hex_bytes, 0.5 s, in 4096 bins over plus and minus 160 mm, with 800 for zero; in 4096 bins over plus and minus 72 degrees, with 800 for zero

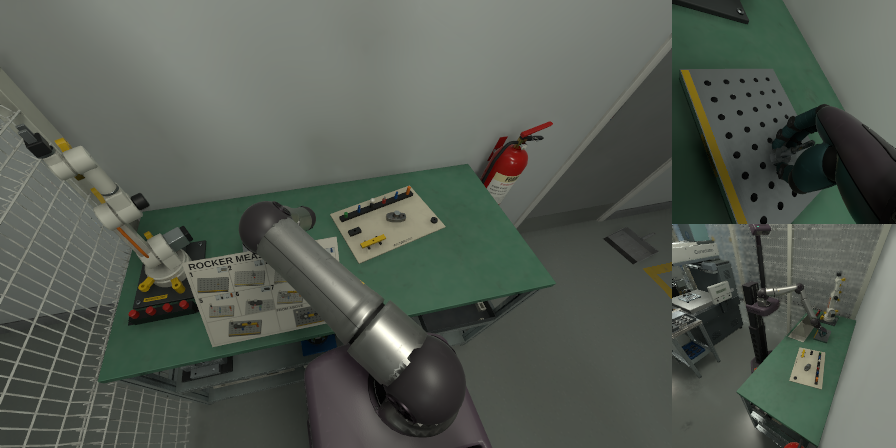R -200 890 598, -1 100 0, -79 -1 61, 12, tips 8 39 123, 26 63 125, 7 68 125, -10 41 57, -21 40 52. Base. Head -11 53. Camera 927, 0 80 60, 100 0 0

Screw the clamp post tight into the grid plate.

8117FB8067FB80A8F9FE983280B7F48008168167FD7E27F17F58127F57FA80F7F0800800800800800
